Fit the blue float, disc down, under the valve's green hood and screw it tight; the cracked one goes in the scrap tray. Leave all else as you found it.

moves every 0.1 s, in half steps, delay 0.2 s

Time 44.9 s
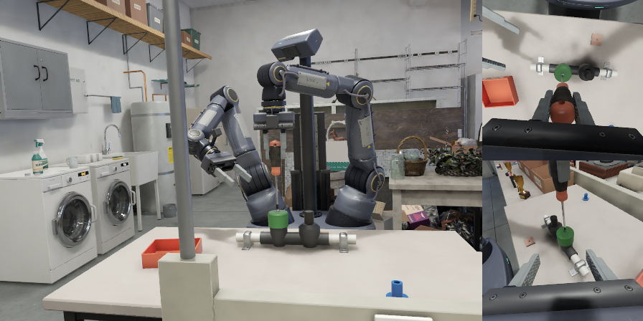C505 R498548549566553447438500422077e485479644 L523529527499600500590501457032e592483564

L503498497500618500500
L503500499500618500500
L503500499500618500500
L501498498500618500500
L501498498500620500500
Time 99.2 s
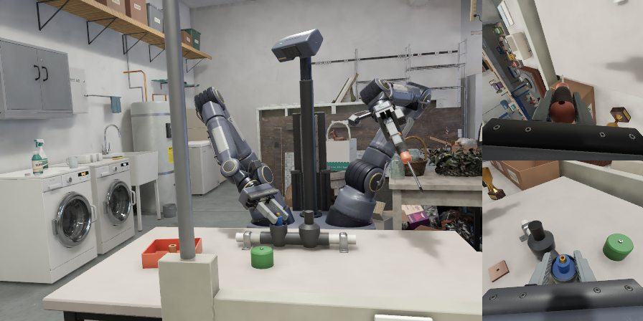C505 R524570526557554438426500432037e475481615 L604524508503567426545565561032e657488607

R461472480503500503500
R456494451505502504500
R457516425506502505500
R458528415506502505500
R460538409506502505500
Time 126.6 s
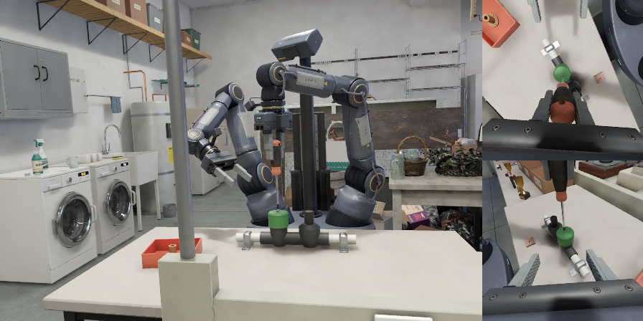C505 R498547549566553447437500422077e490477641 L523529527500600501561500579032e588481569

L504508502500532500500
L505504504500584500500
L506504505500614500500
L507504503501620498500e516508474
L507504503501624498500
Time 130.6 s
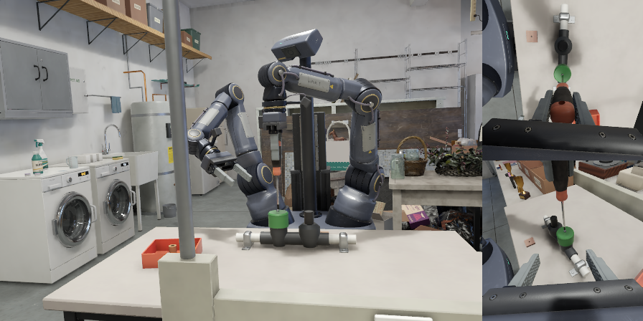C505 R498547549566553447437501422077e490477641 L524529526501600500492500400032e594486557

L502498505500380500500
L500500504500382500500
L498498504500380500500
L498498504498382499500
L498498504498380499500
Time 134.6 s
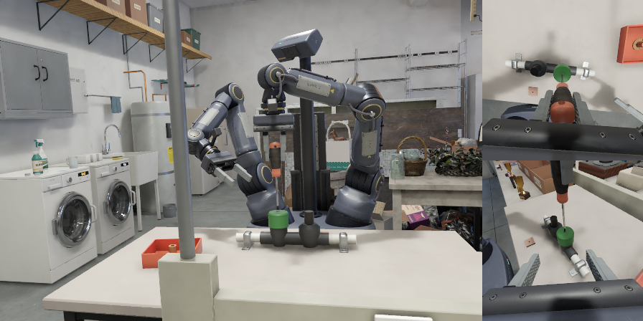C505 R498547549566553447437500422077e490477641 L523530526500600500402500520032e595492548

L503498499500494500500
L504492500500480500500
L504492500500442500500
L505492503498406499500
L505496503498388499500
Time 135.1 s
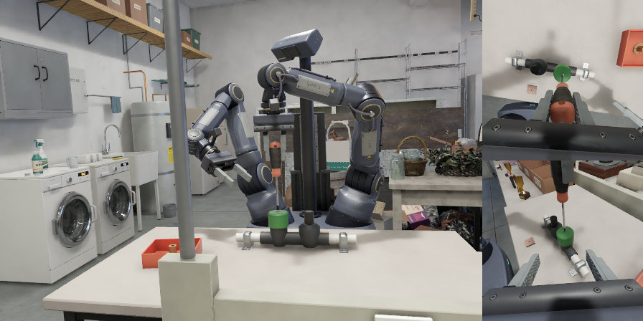C505 R498547549566553447437501422077e490477641 L523529525500600500400500502032e595491549

L505498503500382500500
L507498503499382502500
L506498505500380500500
L504498506500382500500
L502500505500380500500e496492514
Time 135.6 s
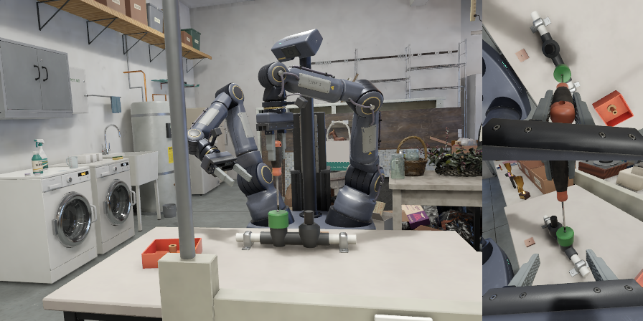C505 R498547549566553447437500422077e490477641 L524529526500600500446500416032e595487555

L502498505500382500500
L504498506500380500500
L502498505500382500500
L502498505500380500500
L500498504500382500500
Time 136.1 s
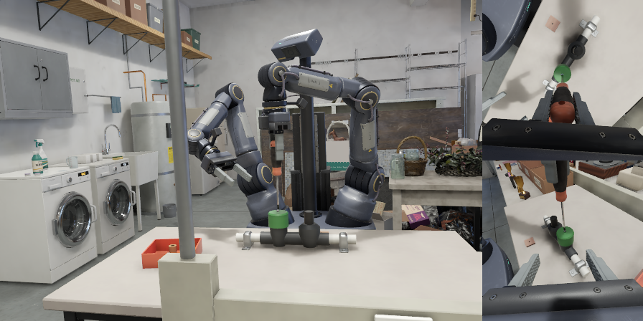C505 R498547549566553447437500422077e490477641 L524529527501600500546500411032e594485559

L500498504500382500500
L498498504500382500500
L498498504499382502500
L497498501497382501500
L499498502500382500500
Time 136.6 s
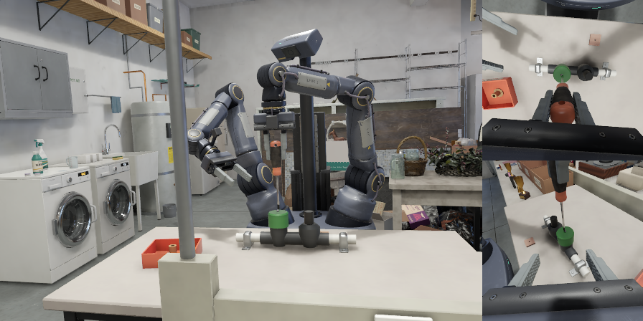C505 R498547549566553447437501422077e490477641 L523529527500600501600500496032e591483565

L497498501500380500500
L500498500500382500500
L500498500500380500500
L501500498500388500500
L501504498500420500500
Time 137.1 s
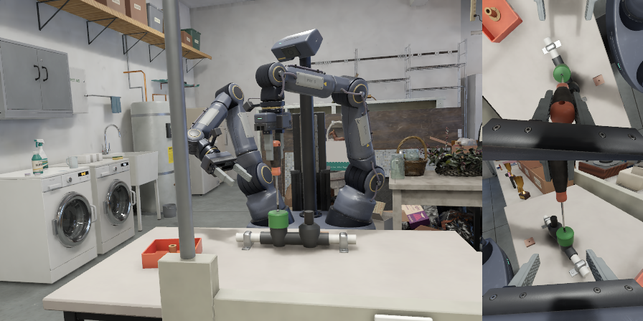C505 R498547549566553447437500422077e490477641 L523529527500600501554499584032e588481569

L500508500
L504508502500530500500e509502489
L505504504500584500500
L506504505500612500500
L506504505500620500500
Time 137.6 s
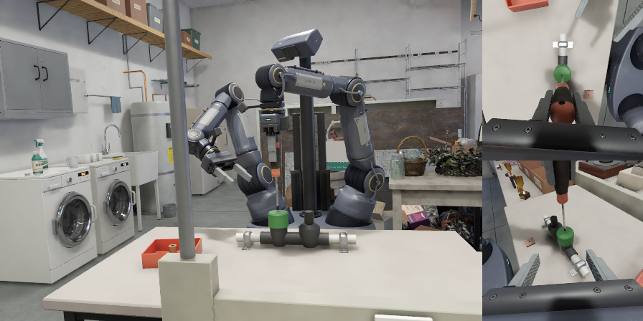C505 R498547549566553447437500422077e490477641 L522530527500600500546500589032e588481569

L507504503500624500500
L508504502501622498500
L506504501501620498500
L506504501501620498500
L507504499501624498500
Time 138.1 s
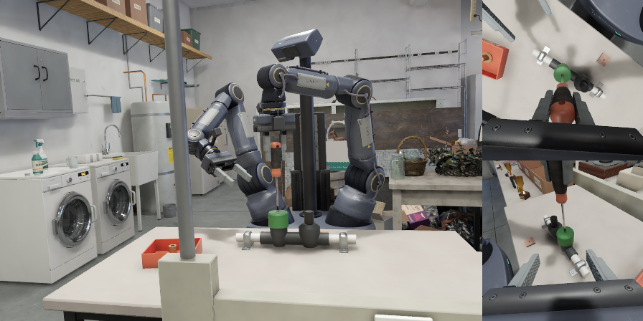C505 R498547549566553447437501422077e490477641 L523530527500600500600500506032e591482565

L507504499500620500500
L507504499500620500500
L507504499500622500500
L505504498498622499500
L503504497498622499500e508516473
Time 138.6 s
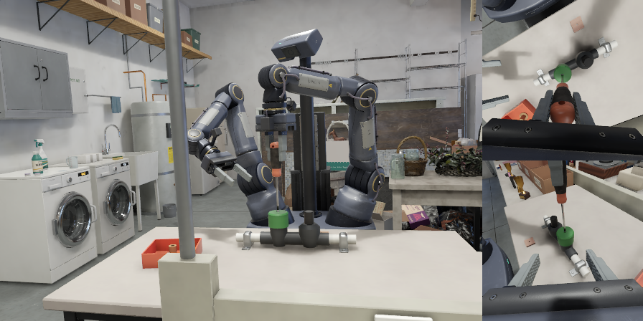C505 R498547549566553447437500422077e490477641 L524530527500600500555500416032e594484560

L503504497499620497500
L503504495501622498500
L502504496500620500500
L502504496500620500500
L501504498498624499500
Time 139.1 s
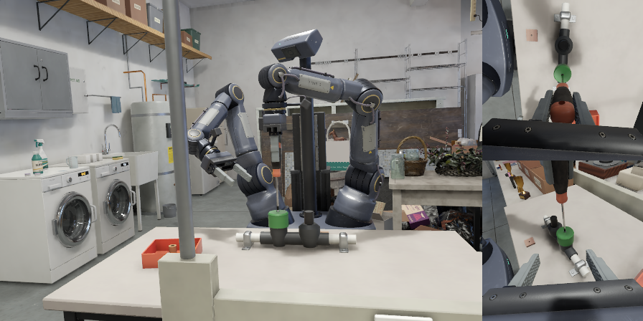C505 R498547549566553447437500422077e490477641 L524530526500600500456500410032e595488554

L500504500498622499500
L500504500500622500500
L500504500500612500500
L500504500500574500500
hold
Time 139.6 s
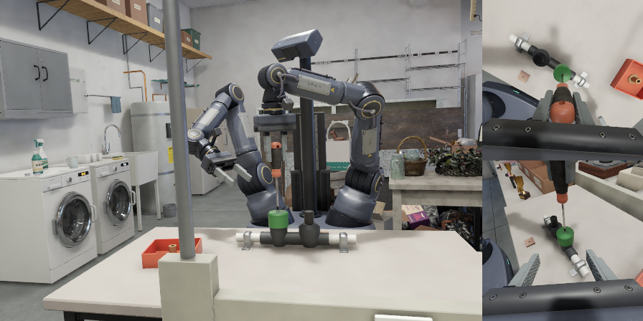C505 R498547549566553447437500422077e490477641 L523530526500600500400500493032e595491550

hold
hold
L504498502500494500500
L504492502500480500500
L504492502498444499500
L505492503498406499500e499490511
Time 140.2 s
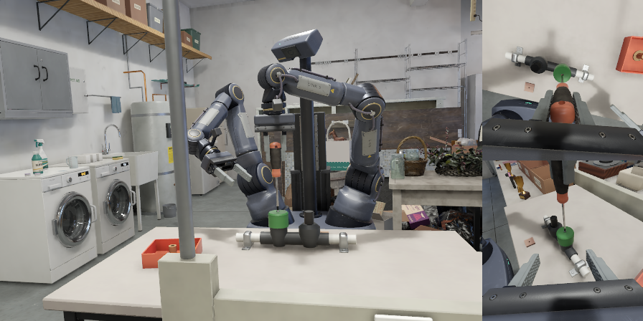C505 R498547549566553447437501422077e490477641 L523530525500600500400500503032e595491549

L505496503500386500500
L507498503500380500500
L505498504500380500500
L505498504500382500500
L505498504500384500500
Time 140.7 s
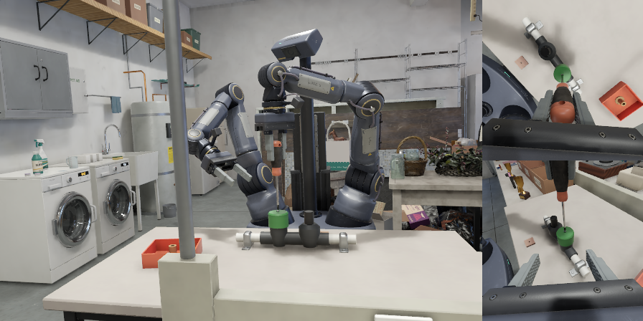C505 R498547549566553447437501422077e490477641 L524529526501600500433500426032e595488554

L504498506500380500500
L503498508500380500500
L502498505500380500500
L503498503500380500500
L500498504500382500500
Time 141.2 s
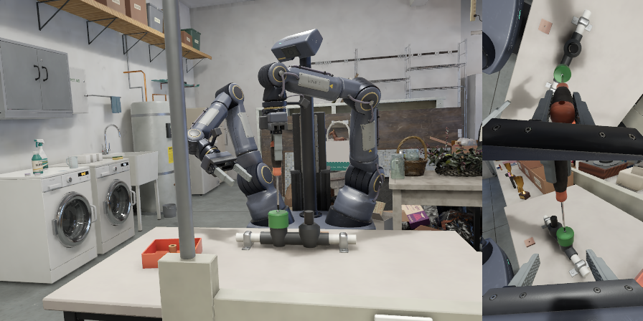C505 R498547549566553447437500422077e490477641 L524529527501600500530500405032e594485559

L499498506500380500500
L498498504500380500500
L498498504498380499500
L499498502498380499500e492496514
L499498502499382502500
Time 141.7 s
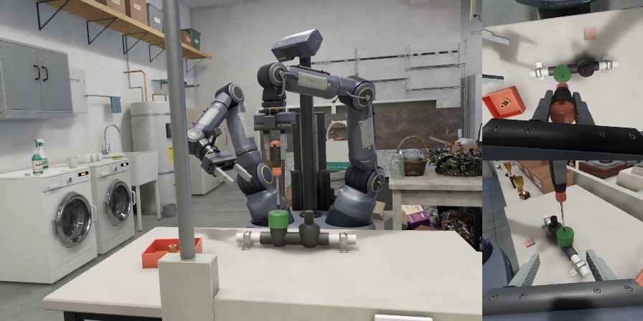C505 R498547549566553447437500422077e490477641 L524529527500600501598500479032e591483564

L498500499499382502500
L497498501500382500500
L498498499500380500500
L501498498500382500500
L501500498500388500500
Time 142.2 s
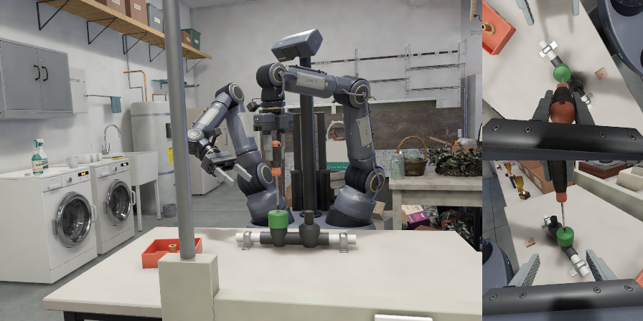C505 R498547549566553447437500422077e490477641 L523529527500600500568500574032e588482568

L500504500500418500500
L502508501
L504508502498530499500
L505504504500586500500
L505504504500614500500
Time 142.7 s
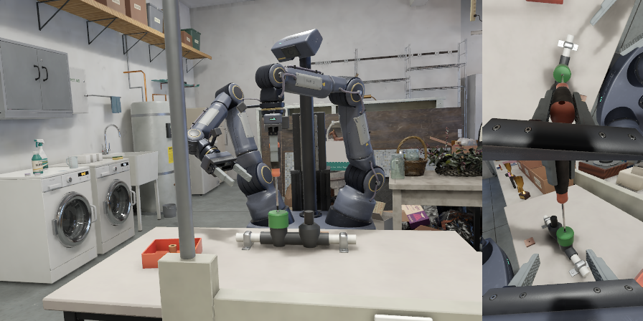C505 R498547549566553447437500422077e490477641 L522530527500600500508500600032e587481570

L507504503500620500500
L507504503500624500500
L507504503501622498500
L508504502501622498500
L508504502501622498500
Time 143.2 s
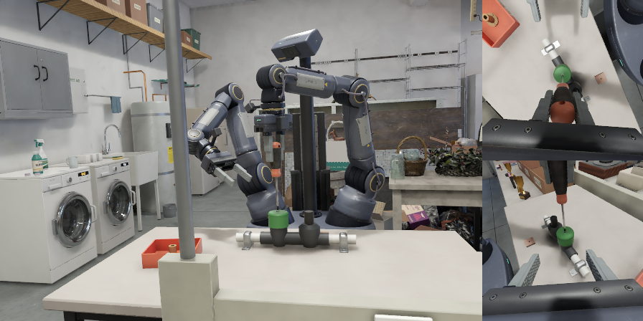C505 R498547549566553447437500422077e490477641 L523530527500600500587500549032e590482567

L509504500500622500500
L507504499500622500500e513512473
L507504499501622498500
L505504498499624497500
L505504498498622499500
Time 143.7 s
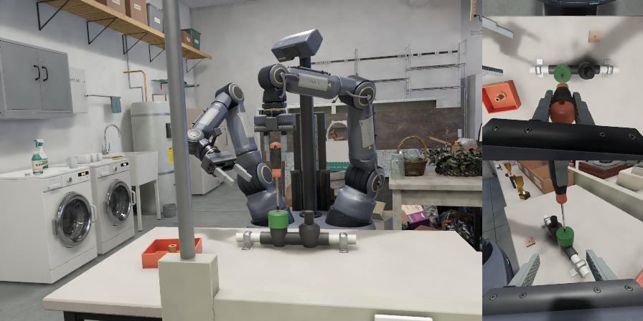C505 R498547549566553447437500422077e490477641 L524530527500600500586500449032e593484561

L506504496500624500500
L504504495500622500500
L502504496498622499500
L501504498498620499500
L502504496498622499500
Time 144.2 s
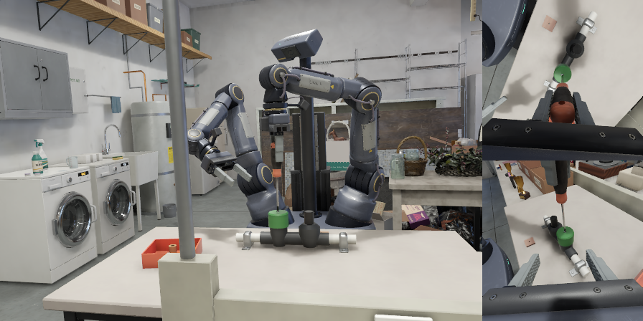C505 R498547549566553447437500422077e490477641 L524530526500600500499500400032e595487556

L501504498500620500500
L499504497500622500500e502518472
L498504499500622500500
L500504500500614500500
L502504501500576500500
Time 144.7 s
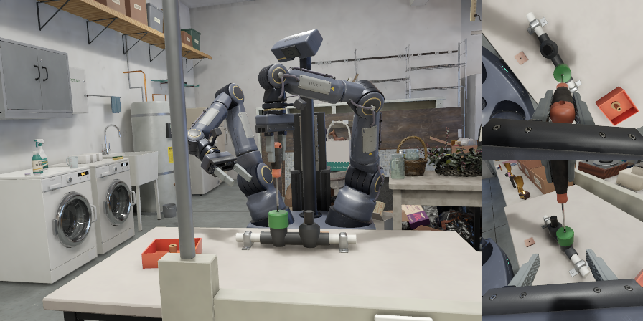C505 R498547549566553447437500422077e490477641 L524530526500600500413500451032e595490551

L502504501500532500500
hold
hold
L504498502500494500500
L504492502500480500500
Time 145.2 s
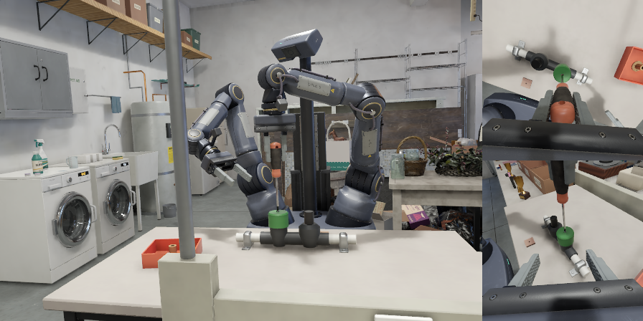C505 R498547549566553447437501422077e490477641 L523530525500600500400500492032e595491549

L505492503500442500500
L505494503498406499500
L505496503498388499500
L505498504500382500500
L505498504500382500500e502490514
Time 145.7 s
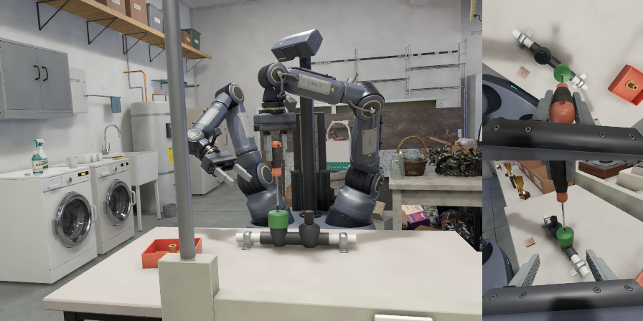C505 R498547549566553447437500422077e490477641 L524530525500600500415500447032e595489553

L505498504500380500500
L505498504500382500500
L504498506500382500500
L501498507500380500500
L502498505499382502500
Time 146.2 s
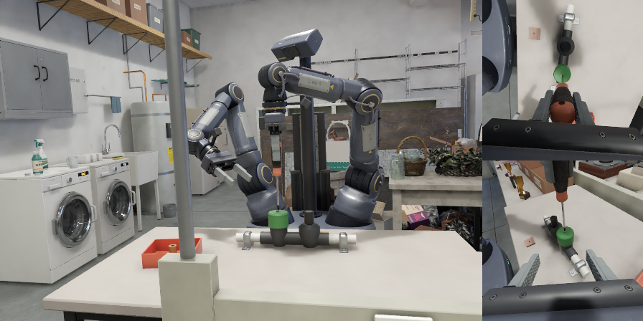C505 R498547549566553447437501422077e490477641 L524530526501600500503500400032e594486557

L500498504500382500500
L500498504500382500500
L498498504500380500500
L498498504500382500500
L498498504500380500500
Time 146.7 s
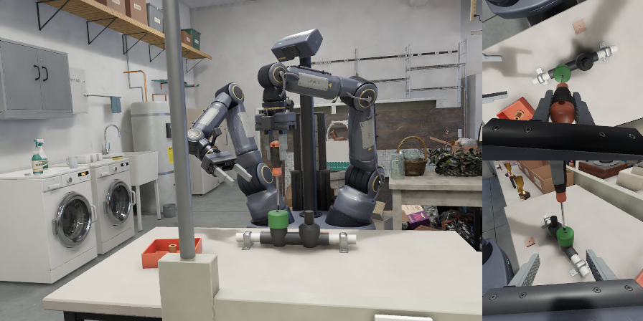C505 R498547549566553447437501422077e490477641 L524530527501600500588500452032e592483563

L499498502500382500500
L499498502498380499500
L500498500498380499500
L498498499499380502500e491498511
L499498497499380502500
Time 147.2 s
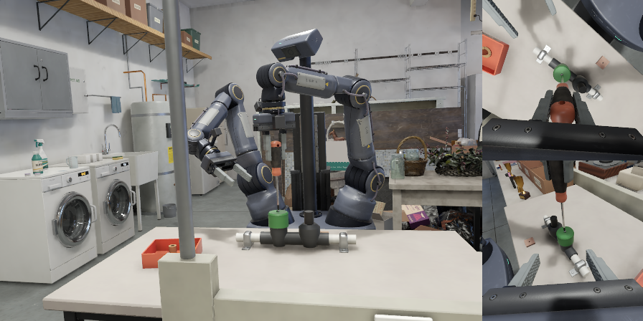C505 R498547549566553447437500422077e490477641 L523529527501600500585499552032e589482568

L501498498500382500500
L500500500500390500500
L502506501500420500500
L502512501500464500500
L504508502500524500500
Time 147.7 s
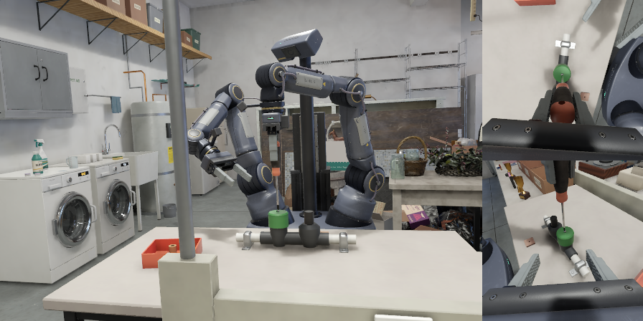C505 R498547549566553447437500422077e490477641 L522530527500600500502500600032e586481571

L505506504500576500500
L505506504500602500500
L505506504500610500500
L505506504501608498500
L505506503501610498500
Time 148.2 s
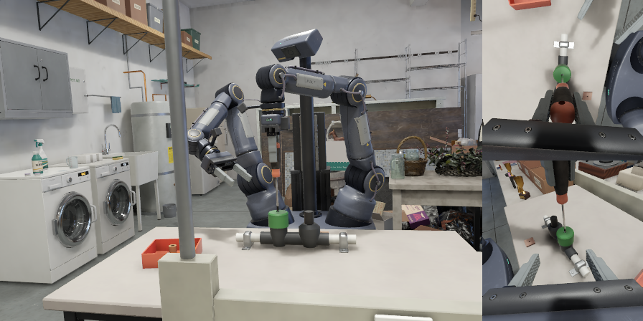C505 R498547549566553447437500422077e490477641 L522530527500600500543500590032e588481569

L507506503500610500500
L508506502500610500500
L506506501501610498500
L507506499501610498500
L507506499501612498500
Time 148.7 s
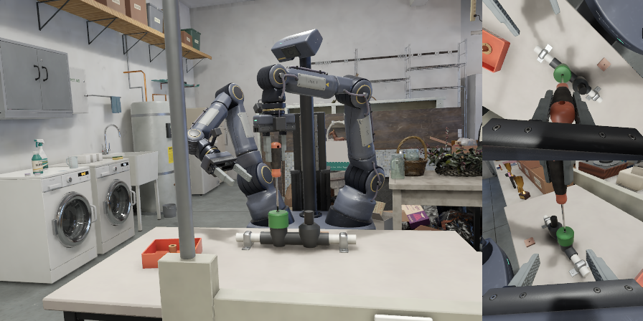C505 R498547549566553447437500422077e490477641 L523530528499600500598501519032e591482565

L507506499500610500500
L505506498498608499500e512510475
L505506498498610499500
L505506498501610498500
L504506495500610500500
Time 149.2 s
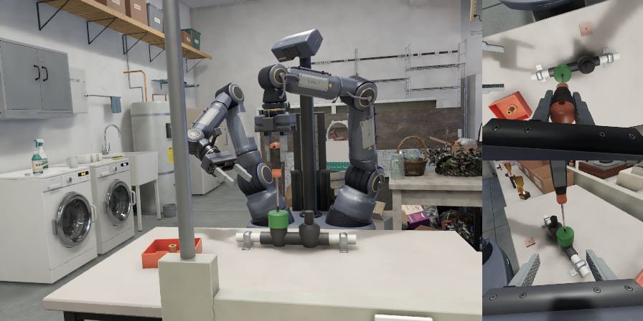C505 R498547549566553447437500422077e490477641 L524530527500600500572500431032e594484560

L503506497500612500500
L503506497498610499500
L501506498498612499500
L502506496500602500500
L501506498500568500500
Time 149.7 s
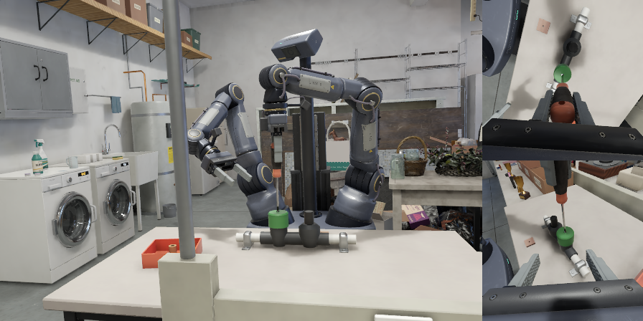C505 R498547549566553447437500422077e490477641 L524530526500600500487500401032e595487556

L503506499500528500500
hold
hold
L502506501498516499500
L502506501498532499500
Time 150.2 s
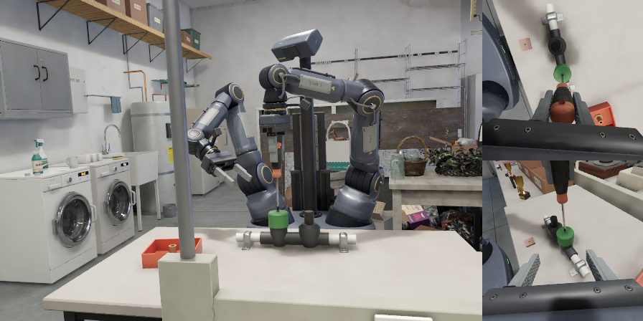C505 R498547549566553447437500422077e490477641 L524530526499600500451500413032e596488554

L500506500498564499500
L501506498500592500500
L499506497500608500500
L500506500500604500500
L500506500498572499500
